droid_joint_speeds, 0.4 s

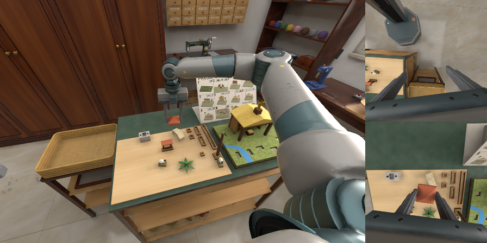R joints 97 41 -101 95 -85 83 73, 646 -251 966, 0 1 -100, -36 -93 -1, 57. L joints 114 61 -88 122 -68 103 -116, 462 318 1150, 0 0 -100, 0 100 0, 128. Torso joints 713. Base. Head -27 41. Camera 131 -37 1445, 66 -34 -67, -45 -89 0

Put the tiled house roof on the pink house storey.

[0.23, 0.37, 0.03, 0.08, 0.12, 0.22, -0.35, 0.64, -0.01, 0.00, 0.00, 0.01, -0.01, -0.01, 0.00, 0.00, 0.005, 0.000, 0.000, 0.000, 0.00, 0.00]
